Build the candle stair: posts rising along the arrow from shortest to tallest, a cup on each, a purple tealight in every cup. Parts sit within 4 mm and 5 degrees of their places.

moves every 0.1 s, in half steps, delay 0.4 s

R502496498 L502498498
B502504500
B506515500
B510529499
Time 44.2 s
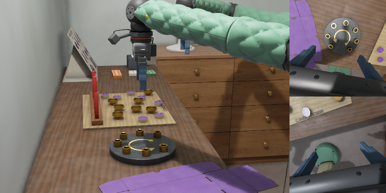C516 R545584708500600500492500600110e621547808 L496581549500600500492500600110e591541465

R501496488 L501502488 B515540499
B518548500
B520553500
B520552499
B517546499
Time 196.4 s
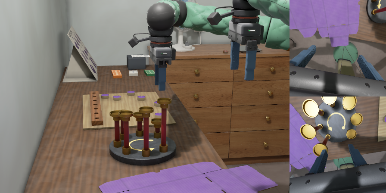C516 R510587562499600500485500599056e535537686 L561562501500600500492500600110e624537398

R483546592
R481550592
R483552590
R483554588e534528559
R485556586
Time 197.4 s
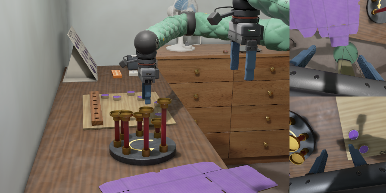C516 R500615611500600500485500599056e554553725 L561562501500600500492500600110e624538397

R501516510500500500500
R502504504
hold
hold
R502506500
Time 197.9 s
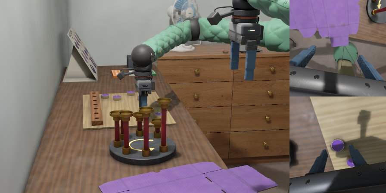C516 R497628623500600500485500599056e559559732 L561562501500600500492500600110e624538397

R500514500
R500522500
R500524502
R502520502
R502514500e493502493
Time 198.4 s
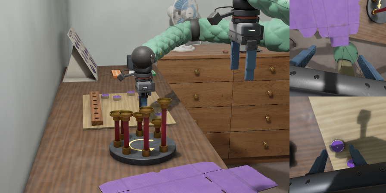C516 R497630623500600500485500599056e559560732 L561562501500600500492500600110e624538397

R502508500e493500493
Re493508491
hold
R502498502500500500475
hold
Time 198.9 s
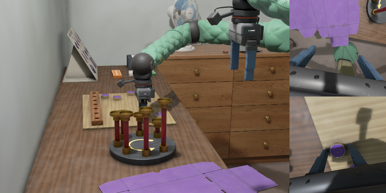C516 R497635622500600500485500599056e559561731 L561562501500600500492500600110e624538397

hold
hold
hold
hold
R502494502500500500492
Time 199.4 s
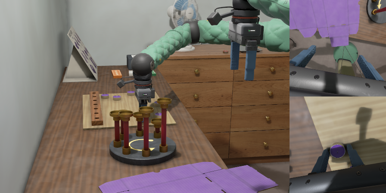C516 R497635622500600500485500599037e559562731 L561562501500600500492500600110e624537397

R502484502
R502470498
R507456485
R511444467
R517440446
R521442430e463474449 Le492502503
R522446423
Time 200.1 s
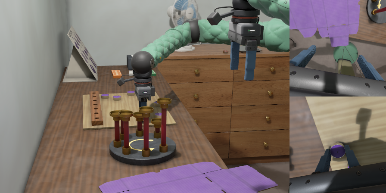C516 R497631622500600500485500599036e558560731 L561562501500600500492500600110e624537397

R522450419
R522456417
R524460415
R525468413e458488426
R525476413e460486422
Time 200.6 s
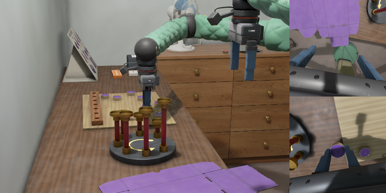C516 R502616604500600501485499599036e549553719 L561562501500600500492500600110e624537397

R524492421
R520510438
R512522465
R505524487
R502514500
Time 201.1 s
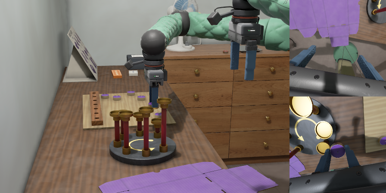C516 R508608580500600501485499599036e539549700 L561562501500600500492500600110e624537397

hold
hold
hold
hold
R502502502
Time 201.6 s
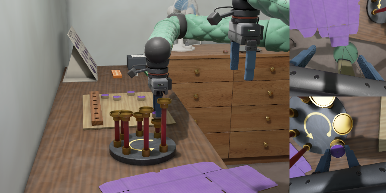C516 R510613573500600500485500599036e537551696 L561562501500600500492500600110e624537398

R502506502
R502508502
R502508502
R502508502
R502506502
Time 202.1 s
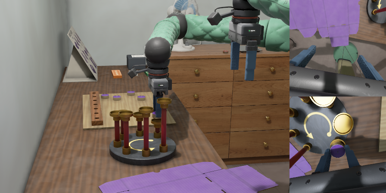C516 R510614572500600500485500599036e537552696 L561562501500600500492500600110e624537397

R502506502
R502506502
R502504502
hold
hold
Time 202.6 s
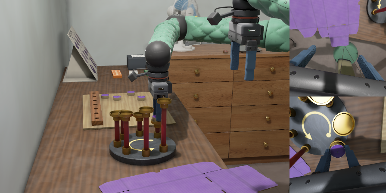C516 R510617572500600500485500599036e537553696 L561562501500600500492500600110e624537397

hold
R502496502500500500520
hold
hold
hold
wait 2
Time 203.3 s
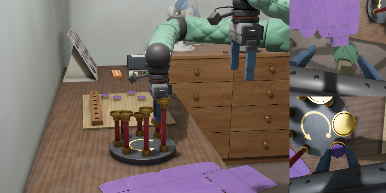C516 R510618572500600500485500599045e537554695 L561562501500600500492500600110e624537397

R502488502
R502472502
R501462508
R502458518
R504466544
R508484576e528498561
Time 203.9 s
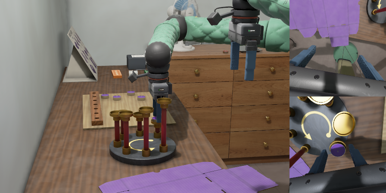C516 R510615572500600500485500599056e537553696 L561562501500600500492500600110e624537397

R508502598e540502580
R507512606
R507518608
R507524608500500500500
R509530608e558516581
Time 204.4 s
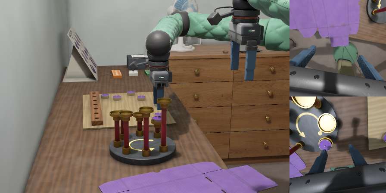C516 R511610587500600500485500599056e544550710 L561562501500600500492500600110e624537398

R508532604
R508536602
R508542596
R506542578
R503536546
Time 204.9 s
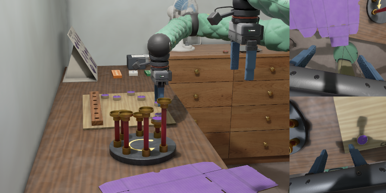C516 R513617617500600500485500599056e561554734 L561562501500600500492500600110e625538397

R502524520
R501508508
R502498502
hold
hold
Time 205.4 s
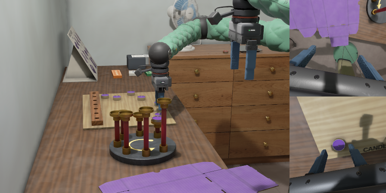C516 R514628634500600500485500599056e572559745 L561561502500600500492500600110e624538397

hold
hold
R502498498
hold
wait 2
R500504502
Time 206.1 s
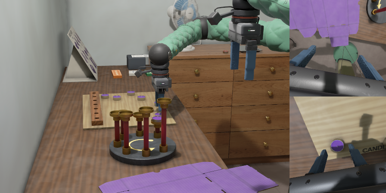C516 R514628634500600500485500599056e572559745 L561562501500600500492500600110e624538397

R500514502
R502522502e491506491
R502526500
R500522500
R502516502
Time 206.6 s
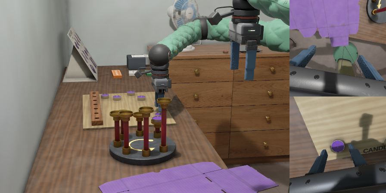C516 R514630634500600500485500599056e572560745 L561562501500600500492500600110e624538397

R502506502
hold
hold
R502498500500500500475
hold
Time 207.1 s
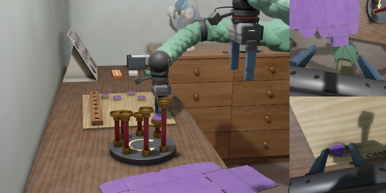C516 R514635634500600500485500599056e571562744 L561562501500600500492500600110e624537397

hold
hold
hold
hold
R502488502500500500492
R502476502
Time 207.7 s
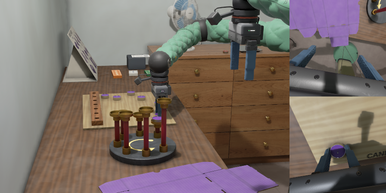C516 R514635633500600500485500599037e571562744 L561562501500600500492500600110e624537397

R499462490
R491450469
R482444445
R478444426e439478438
R474448418e437474432
R473450414
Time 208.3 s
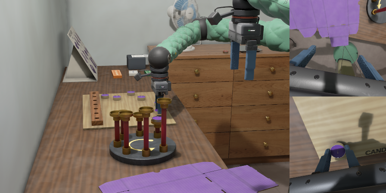C516 R513628631500600500485500599036e569559743 L561561501500600500492500600110e625537397

R473454412
R473460410
R472462406
R472466406e444486407
R471472410498500502500e451486409
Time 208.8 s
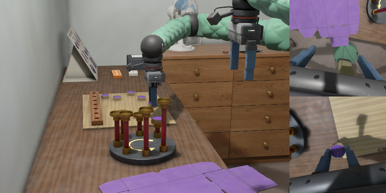C516 R505615608501600501485500599036e553553725 L561562501500600500492500600110e624537397

R473480414
R479492432
R488506461
R496510484
hold
